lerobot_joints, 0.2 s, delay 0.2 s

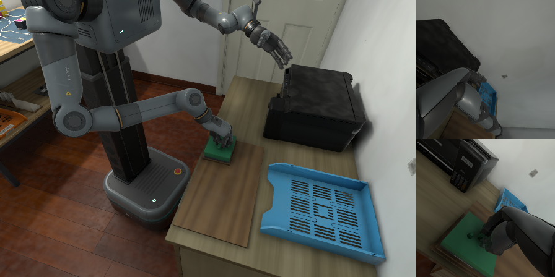R joints 14 30 -61 104 -7 -60 60, 469 -17 61, 4 2 -100, 97 26 5, 6, tips 16 35 123, 24 58 124, 6 57 124, -14 42 57. L joints -12 56 -11 133 31 -27 127, 540 198 357, 45 -89 -9, -80 -45 40, 96, tips 17 13 122, 29 -106 123, 6 -107 125, -18 -107 121. Torso joints 734. Base. Camera 711 -607 718, -32 63 -71, 87 48 4
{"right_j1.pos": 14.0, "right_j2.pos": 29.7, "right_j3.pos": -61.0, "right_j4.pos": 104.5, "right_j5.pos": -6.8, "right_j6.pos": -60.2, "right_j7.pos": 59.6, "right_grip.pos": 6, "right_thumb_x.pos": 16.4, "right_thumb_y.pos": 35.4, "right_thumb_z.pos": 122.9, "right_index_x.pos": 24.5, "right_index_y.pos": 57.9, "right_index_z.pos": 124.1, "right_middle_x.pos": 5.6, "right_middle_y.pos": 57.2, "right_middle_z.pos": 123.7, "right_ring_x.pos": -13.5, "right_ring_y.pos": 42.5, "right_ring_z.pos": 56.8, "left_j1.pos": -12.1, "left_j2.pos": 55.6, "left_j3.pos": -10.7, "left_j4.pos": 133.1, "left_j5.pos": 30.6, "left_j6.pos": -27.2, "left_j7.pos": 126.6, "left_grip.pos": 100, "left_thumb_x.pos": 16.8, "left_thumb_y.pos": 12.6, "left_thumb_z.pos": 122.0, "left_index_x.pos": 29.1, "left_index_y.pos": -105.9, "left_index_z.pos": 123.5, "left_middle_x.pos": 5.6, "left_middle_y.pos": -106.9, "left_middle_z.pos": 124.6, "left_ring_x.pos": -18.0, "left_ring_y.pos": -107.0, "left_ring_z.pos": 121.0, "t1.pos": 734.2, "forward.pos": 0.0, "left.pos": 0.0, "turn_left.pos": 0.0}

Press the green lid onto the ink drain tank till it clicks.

{"right_j1.pos": 14.3, "right_j2.pos": 30.5, "right_j3.pos": -61.4, "right_j4.pos": 105.9, "right_j5.pos": -5.8, "right_j6.pos": -61.6, "right_j7.pos": 59.6, "right_grip.pos": 0, "right_thumb_x.pos": 20.4, "right_thumb_y.pos": 62.3, "right_thumb_z.pos": 111.3, "right_index_x.pos": 23.5, "right_index_y.pos": 45.1, "right_index_z.pos": 119.3, "right_middle_x.pos": 5.6, "right_middle_y.pos": 44.3, "right_middle_z.pos": 117.8, "right_ring_x.pos": -13.3, "right_ring_y.pos": 42.1, "right_ring_z.pos": 57.0, "left_j1.pos": -12.2, "left_j2.pos": 55.6, "left_j3.pos": -10.6, "left_j4.pos": 133.3, "left_j5.pos": 30.6, "left_j6.pos": -27.3, "left_j7.pos": 126.7, "left_grip.pos": 100, "left_thumb_x.pos": 16.8, "left_thumb_y.pos": 12.6, "left_thumb_z.pos": 122.0, "left_index_x.pos": 29.1, "left_index_y.pos": -105.9, "left_index_z.pos": 123.5, "left_middle_x.pos": 5.6, "left_middle_y.pos": -106.9, "left_middle_z.pos": 124.6, "left_ring_x.pos": -18.0, "left_ring_y.pos": -107.0, "left_ring_z.pos": 121.0, "t1.pos": 734.0, "forward.pos": 0.1, "left.pos": 0.0, "turn_left.pos": 0.0}
